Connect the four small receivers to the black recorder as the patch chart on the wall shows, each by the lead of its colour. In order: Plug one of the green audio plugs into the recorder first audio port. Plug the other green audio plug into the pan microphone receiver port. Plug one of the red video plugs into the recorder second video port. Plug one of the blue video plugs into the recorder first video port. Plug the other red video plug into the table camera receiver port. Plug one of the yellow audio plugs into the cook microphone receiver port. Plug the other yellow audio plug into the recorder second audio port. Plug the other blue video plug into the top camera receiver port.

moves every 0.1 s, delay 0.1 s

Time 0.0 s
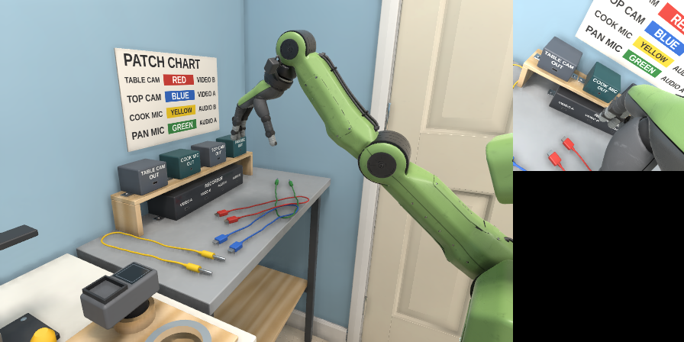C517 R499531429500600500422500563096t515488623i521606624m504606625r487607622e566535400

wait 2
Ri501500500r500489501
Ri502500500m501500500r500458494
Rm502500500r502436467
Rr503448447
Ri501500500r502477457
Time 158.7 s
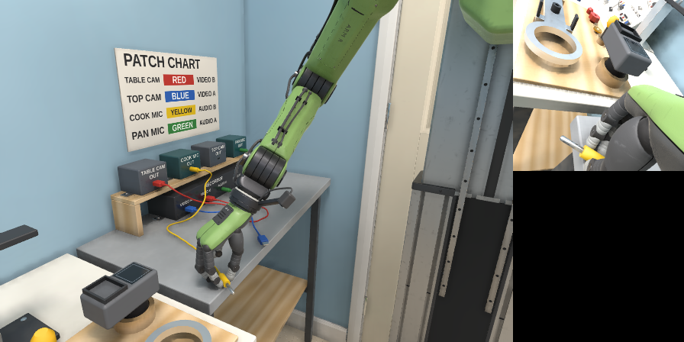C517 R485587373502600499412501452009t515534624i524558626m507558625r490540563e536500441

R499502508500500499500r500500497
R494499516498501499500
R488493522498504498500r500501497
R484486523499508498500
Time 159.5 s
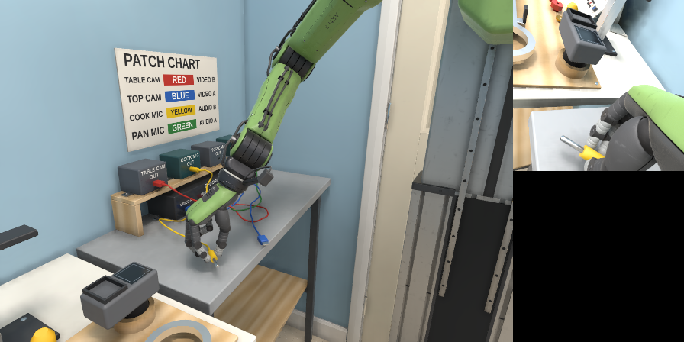C517 R476579386506600497404505471009t515534624i524557625m506558625r490542558e521483448

R491484501498518501500t502515495r500501499
R493486499498518501500
R494488498498518502500
R495489496497517502500
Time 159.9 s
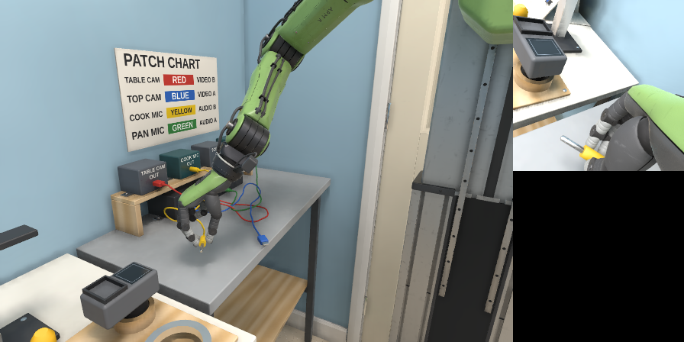C517 R473572386503600493400503498009t515534624i524557625m506558625r490543556e517481447

R496489496497517502500
R497489496497517503500
R498489496496517503500
R498489496496517503500
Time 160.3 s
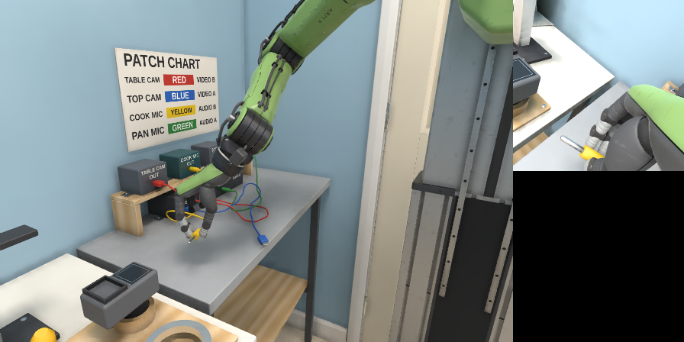C517 R471567384497599487403500524009t515534624i524557625m506558625r490543556e517484446

R499488497496517503500
R499487497496517503500
R500487498496517503500
R500487498496517504500
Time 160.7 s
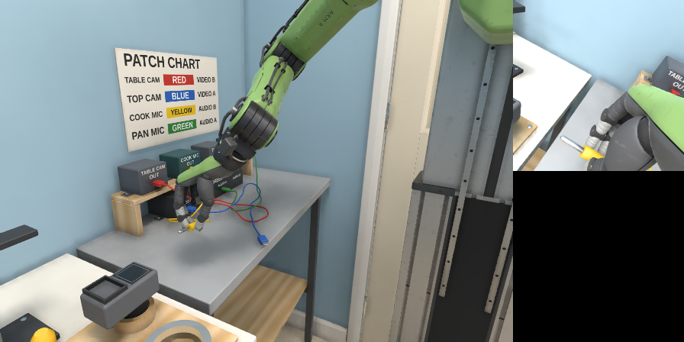C517 R470562383488598483413498548009t515534624i524557625m506558625r490543556e518487444

R500490499497513503500
R500496499499507501500
R501499500
hold
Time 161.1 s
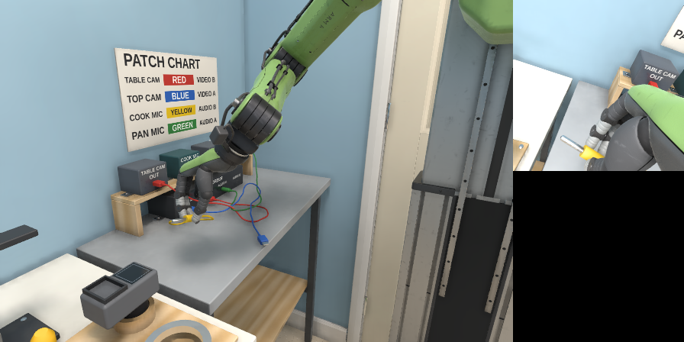C517 R470559382482597482422497562009t515534624i524557625m506558625r490543556e519489443

hold
hold
B500500498
B500500491
B500500480
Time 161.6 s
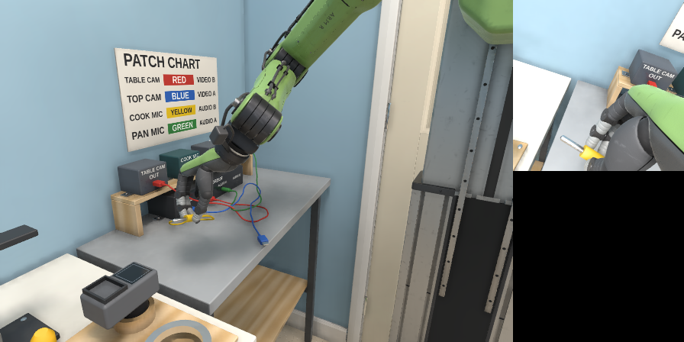C517 R470558383482597482422497562009t515534624i524557625m506558625r490543556e520489443

B500500468
R500500501 B500500458
B500500450
B500500443
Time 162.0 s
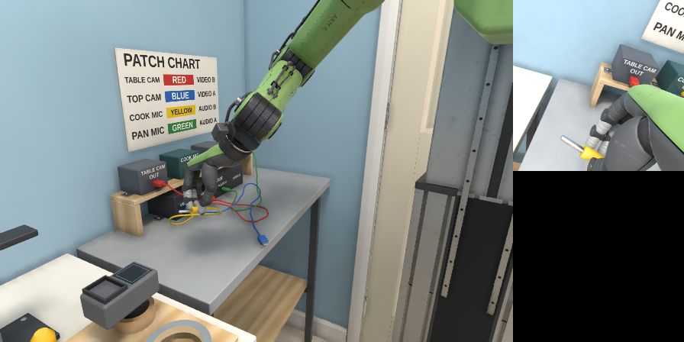C517 R471558394481597484427497568009t515534624i524557625m506558625r490543556e526489450

B500500436
R501500501 B500500430
B500500425
B500500422
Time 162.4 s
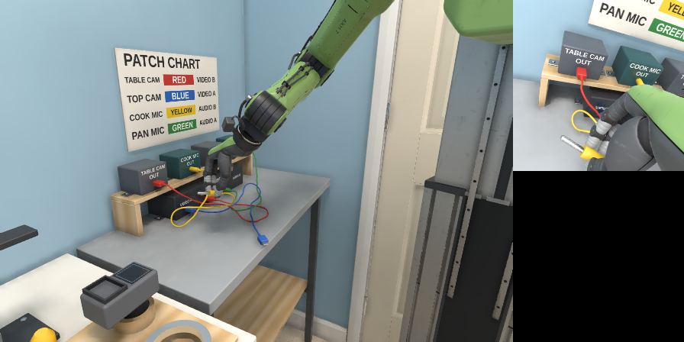C517 R479559422478597488444497583009t515534624i524557625m506558625r490543556e547489467

B500500421
R500499500 B500500421
B500500422
B500500424
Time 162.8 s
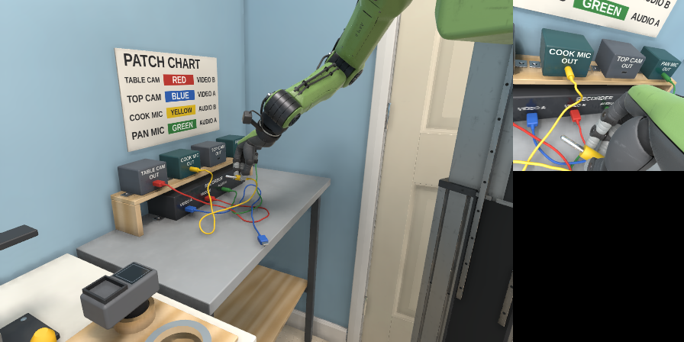C517 R495559450476597494465497594009t515534624i524557625m506558625r490543556e571489477

B500500429
B500500435
B500500442
B500500450
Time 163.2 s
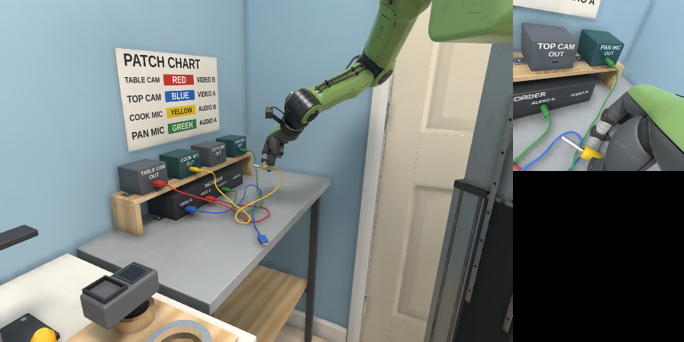C517 R514559471475597499485497599009t515534624i524557625m506558625r490543556e593489481

B500500459
R499500499 B500500468
B500500479
B500500490
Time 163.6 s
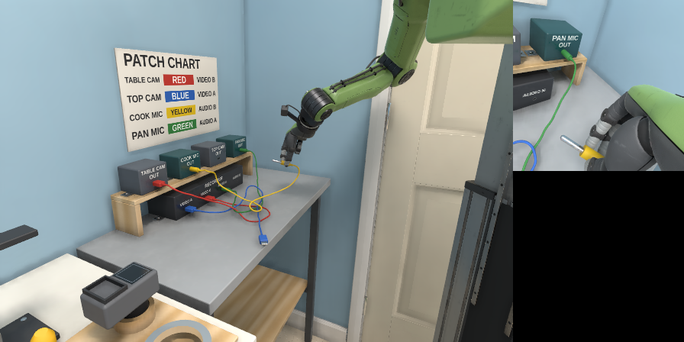C517 R526559481475597502497497600009t515534624i524557625m506558625r490543556e604489481

R499499499
hold
hold
Rt503515495i498492497
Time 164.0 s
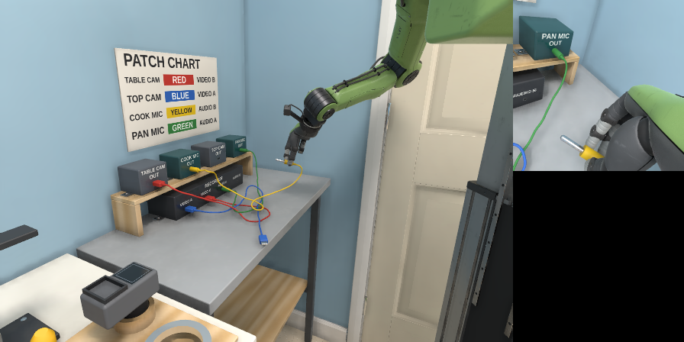C517 R526558481475597502498497600009t515534624i524557625m506558625r490543556e604489481

hold
hold
hold
R487501510502507499500
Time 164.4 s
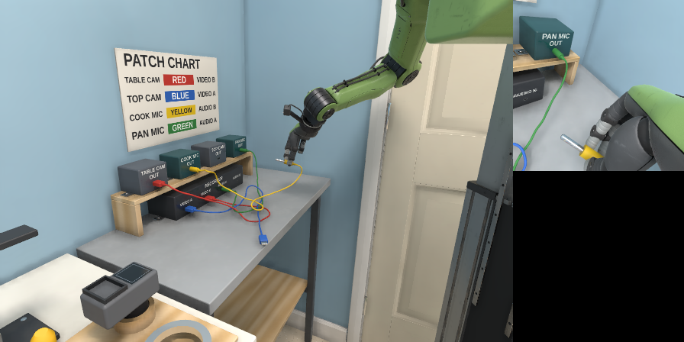C517 R526558481475597502498497600009t516534624i524557625m506558625r490543556e604489481

R473502521504514497500
R467503522503517495500
R467503521501518494500
R468503520499517493500
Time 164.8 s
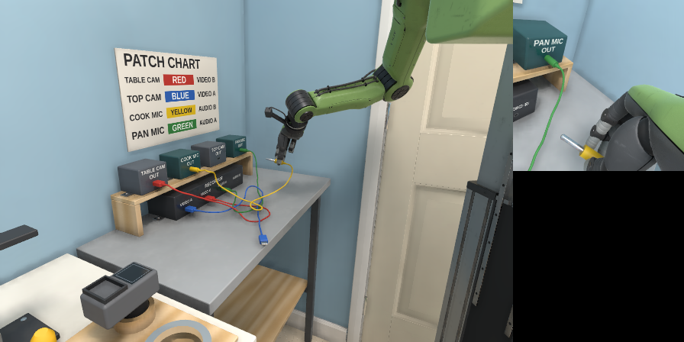C517 R517560488480597510515493599009t516534624i524557625m506558625r490543556e595501474

R470503520497516493500
R472503520496514493500
R474504519495511493500
R477509516494508494500
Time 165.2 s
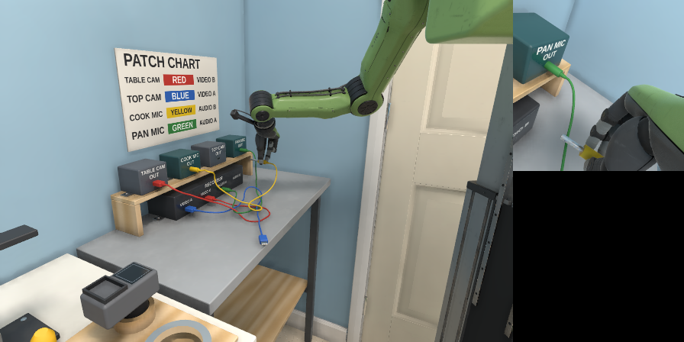C517 R503562498495600508539495592009t516534624i524557625m506558625r490543556e567509465

R481516513493506496500
R488526509494503499500
R494533505495501502500
R497532503496500503500t501514495
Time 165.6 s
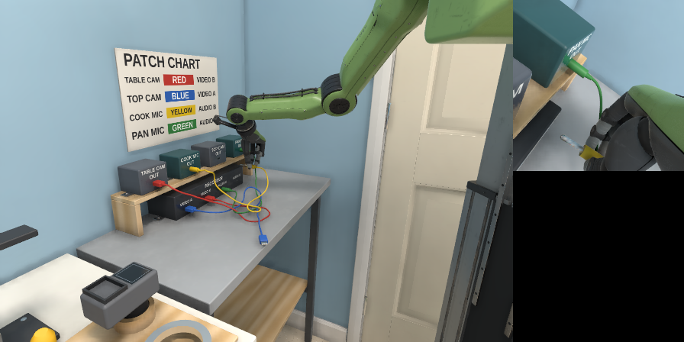C517 R496569502500600499546501589009t516534624i524557625m506558625r490543556e555508461

R499526502497500502500
R499520501498500502500
R499515501499500502500
R500508501499500501500
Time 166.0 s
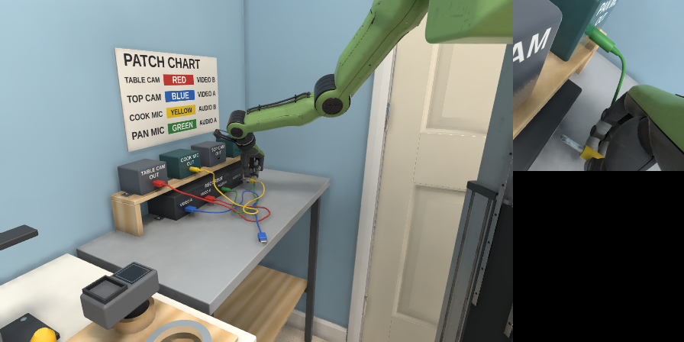C517 R495581503497600494546507589009t516534624i524557625m506558625r490543556e551508458

R501503500
R500501499
hold
hold
R500500500
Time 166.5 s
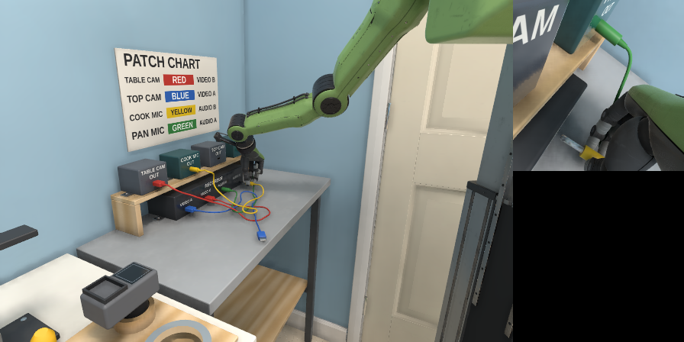C517 R494583503497600493546508588009t516534624i524557625m506558625r490543556e550508458

R499500501
R497501503500501501500
R496501504500501502500
R495500503
R495500502
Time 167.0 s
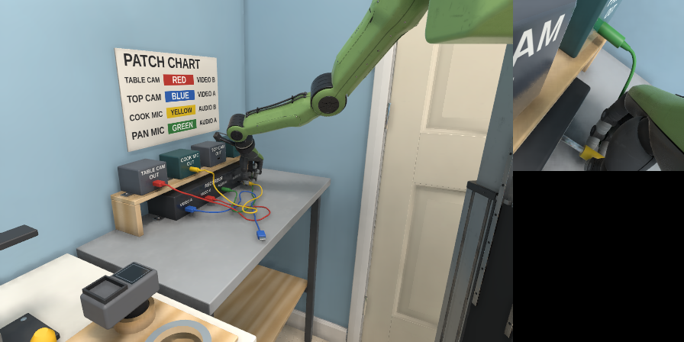C517 R493583504495600493546509588009t516534624i524557625m506557625r490543556e548507458

R496500502499500501500
R497500502
hold
hold
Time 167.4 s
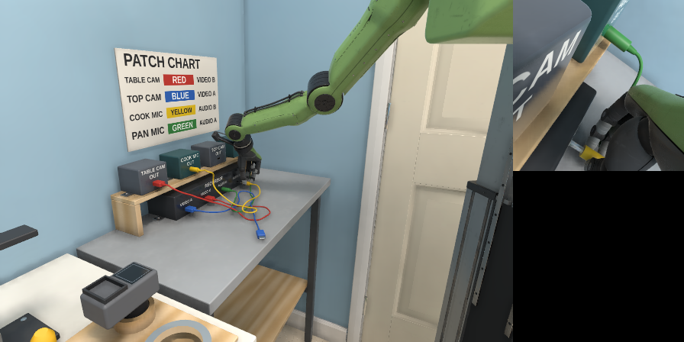C517 R491583505494599492546510588009t515534624i524557625m506557625r490543556e546506457

hold
R500500500
hold
R498499501
R497499502
R496500503500500501500
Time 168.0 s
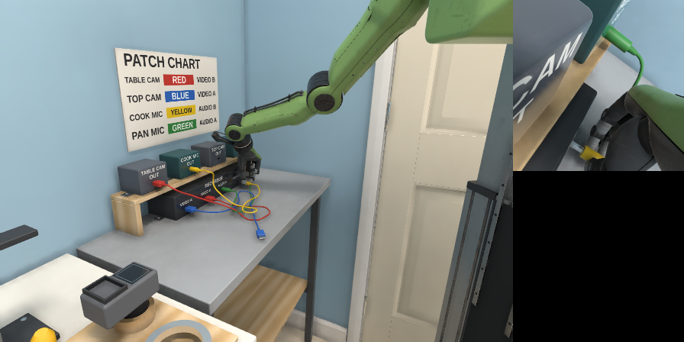C517 R491583505494599492546510588009t515534624i524557625m506557625r490543556e545505457

R495500503499500501500
R494499503
R493499503499499501500
R495499502500499501500
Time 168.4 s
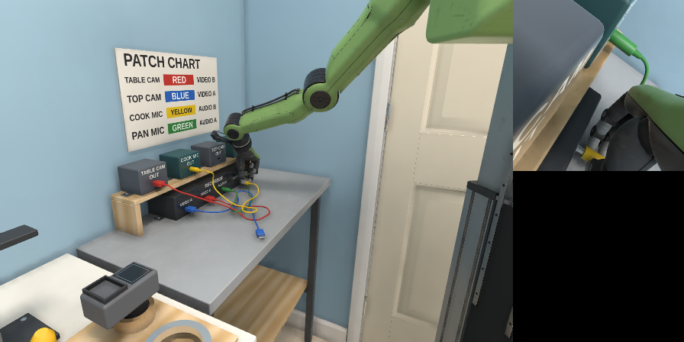C517 R490583506493599490547512588009t514533624i524557625m506557625r490543556e543504457

R500500500t502515496i498493498
Rt502510497i499496499m500497498r500499502
Rt501502499i500502500m500503500r500498506
R501500499500500500500t500497500i500506500m500506500r500498506
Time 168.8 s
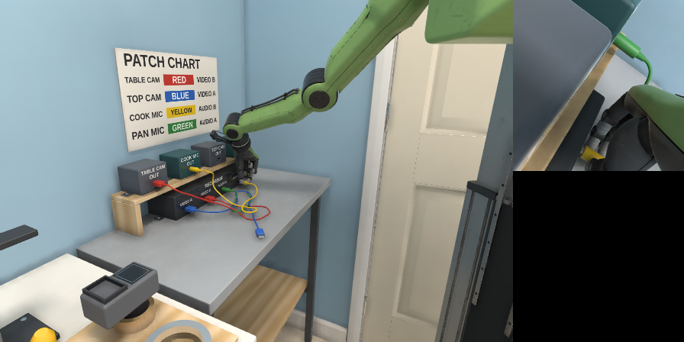C517 R489583506493599491546512588009t515533624i523557625m506557625r490543557e543504457

Rt500496500i500506500m500506501r500499506
Ri500505500m500506501r500499505
Ri500502500
Rm501503500
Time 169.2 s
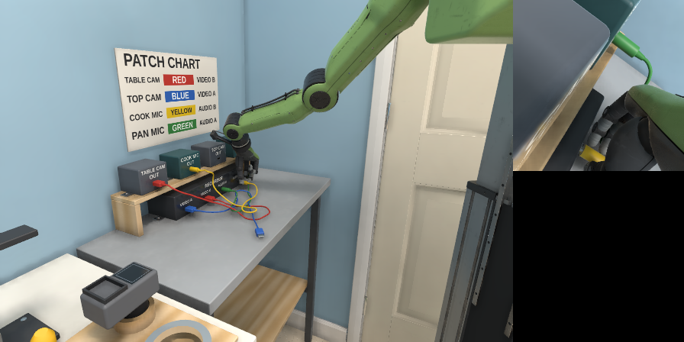C517 R489583506493599491546512588019t515530624i524564625m506564625r490540565e543504457

R501500500m501502500
R507501496501500499500
R515501491503501499500
R518502489503501499500
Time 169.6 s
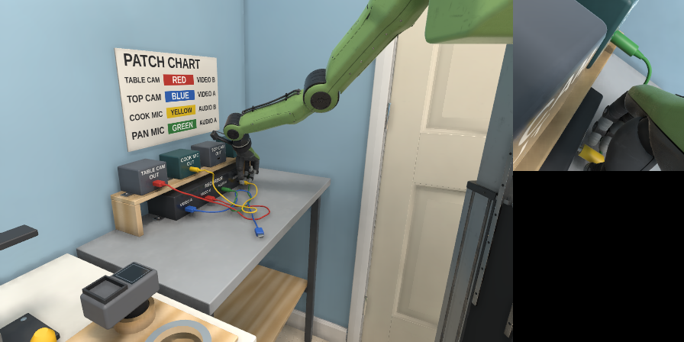C517 R491584505494599492546510588020t515529624i524564625m507565625r490540566e548507458

R517501490502500499500
R510501493501500499500m500500501
Rm500499500
hold
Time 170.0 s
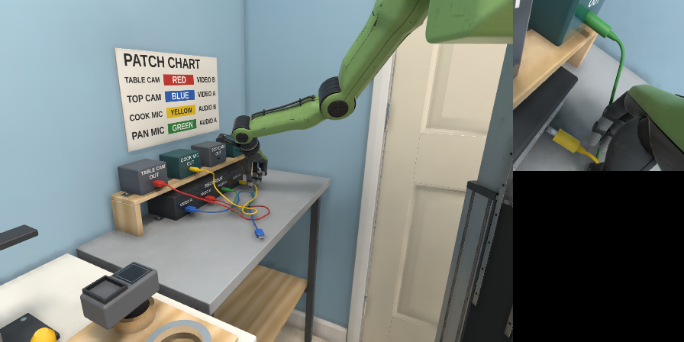C517 R497584502495600495547507588021t515529624i524564625m507566626r490540566e554510458

Rt500504500i500496500m499495500
Ri500495500m499495500
Rt500504500i500495500m500495500
Rt500504500i500495500m500494500
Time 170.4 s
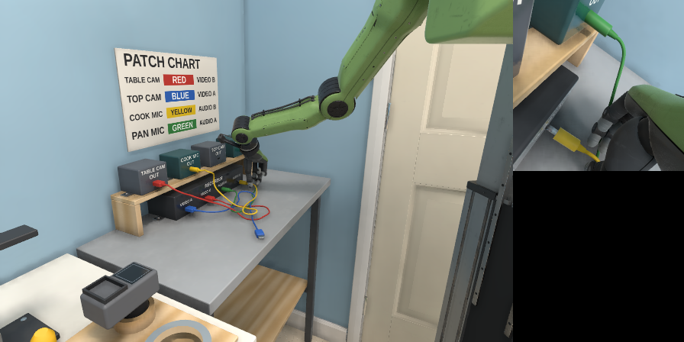C517 R497584502495600495547507588015t515532624i524561625m506562626r490540566e554510458

Rt500504500i500495500m500495500
Rt500504500i500495500m500495500
Rt500504500i500494500m500494500
Rt500504500i500494500m500495500
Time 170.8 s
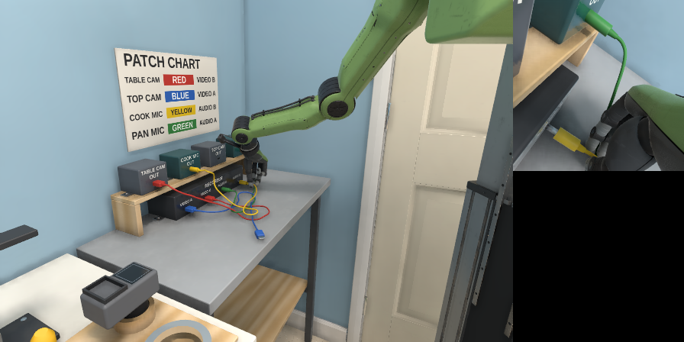C517 R497584502495600495547507588003t515537624i524555626m506555626r490540566e554510458

Rt500505500i500494499m500494500
R499500500t500506499i500494498m500494499
R499500500t500504499i499496499m500497499
R498499500t501509497i498494498m499495497r500500499
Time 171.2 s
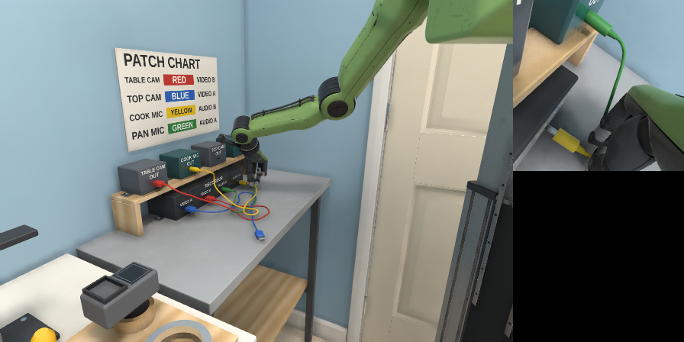C517 R497584502495600495547507588000t515536626i525551626m507551627r490540566e554510458

R497499501t501513496i497493497m499493496r500500497
R496499502t501515495i497492497
R494499503499500501500t502516495i498492497m499492496r500500497
R491499504t502517495i498491497r500500497
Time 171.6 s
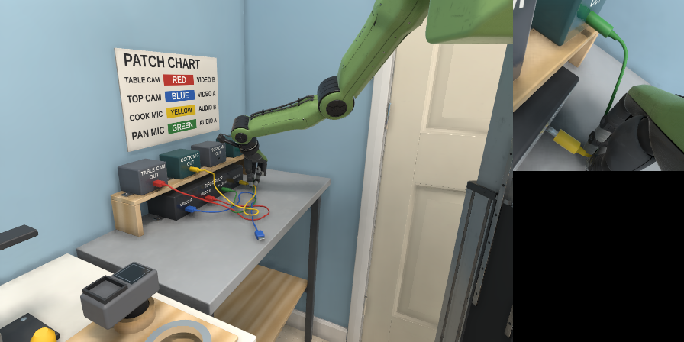C517 R497584502495600495547507588000t515537625i524550626m507551626r490540564e553509458

R488499505t502518494m499491496
R486498506499500502500m499491495r500500497
R484498506499500502500t503517494i497492497r500501497
R482498507498499503500
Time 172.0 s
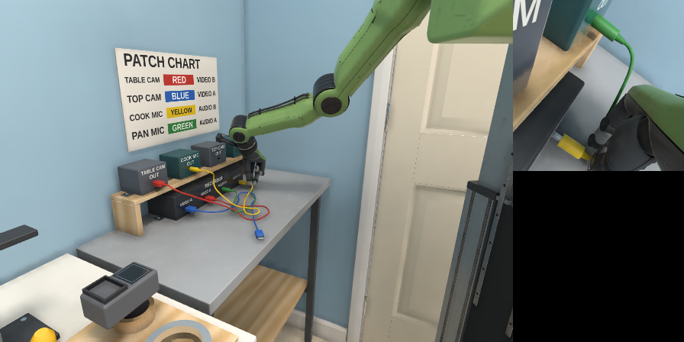C517 R495584504495600493548509587000t513539625i525548625m507551627r490540560e549507457

R481497507t504517494m499490495r500501498
R485497505r500501498
hold
Rr500501499
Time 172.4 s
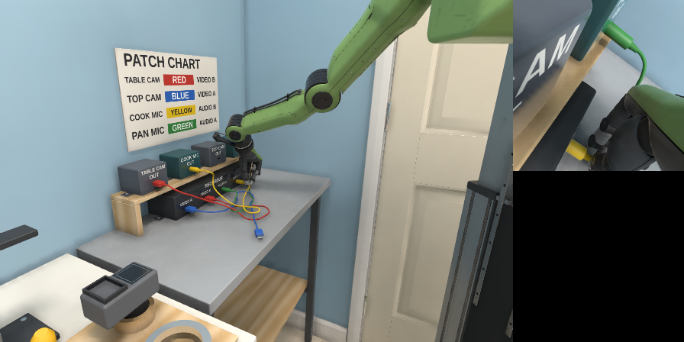C517 R492584505495599490547511587000t512539625i524547625m505551626r490542557e544505457

Ri497493497r500501499
R489496501m500491495
R494496498t504510497i499499500m501497497r500500502
R499497496502500501500t503496499i501510501m501508499r500498506
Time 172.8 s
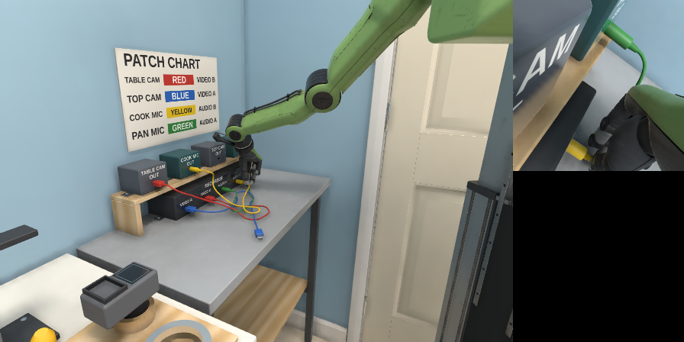C517 R492584505494599491547510588000t512540624i524549625m505552626r490543556e545506457

R499497496t503487500i501517501m501515499r500498506
R498496498t502497500i501507500m500502499r500499506
R500486500502500499500t501492501i499509500m500506500r500499505
R503474499504500498500t500490500i499510499m500510499
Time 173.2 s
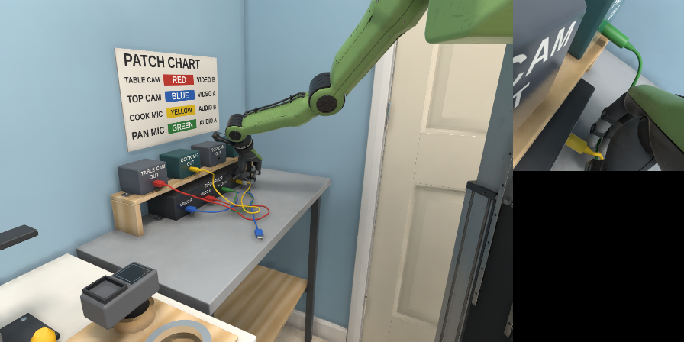C517 R492583504494600493547509588012t515533624i525561626m506561625r490541563e547507457

R506464496505500497500m500511500
R507457493505500496500
R509454490504500495500
R512455490504499494500
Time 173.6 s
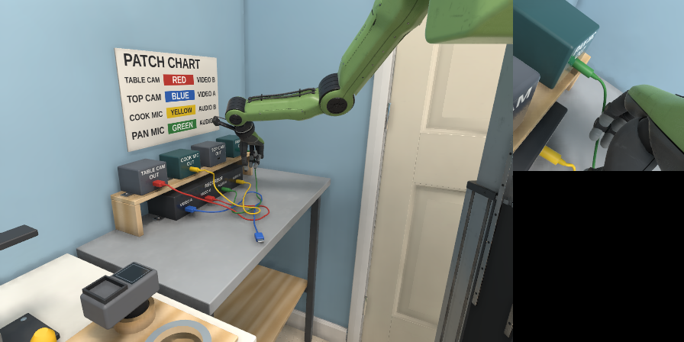C517 R495564501499600501547500588033t515523624i524571625m506571625r490540566e556507462

R515470492504493495500
R518487494504487497500
R519495493504483498500
R518496491503482498500
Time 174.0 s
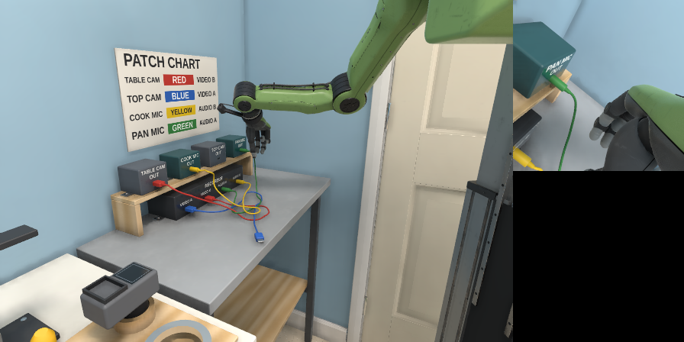C517 R502555499503600507535492593033t515522624i524571625m506571625r490540566e564507466

R517497488502482498500
R516497485502482498500
R517496483501482497500
R517495481501482497500
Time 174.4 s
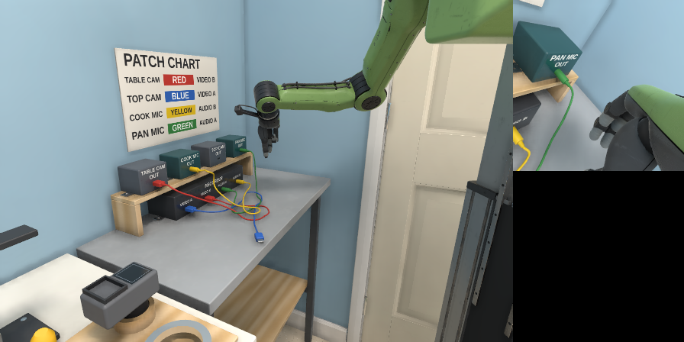C517 R509553494504599512508488599033t515522624i524571625m506571625r490540566e578505471

R518496478500482497500
R518495476499482497500
R519495474499483496500
R520494472498483496500
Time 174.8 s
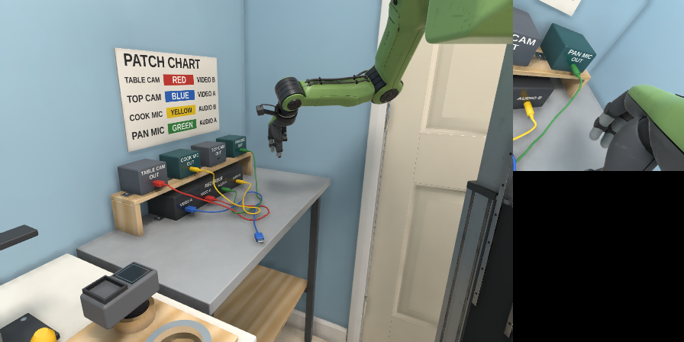C517 R519551483505599514477488596033t515522624i524571625m506571625r490540566e593499476

R521494470497483496500
R522493469497483496500
R523492468496483496500
R522492470496484496500
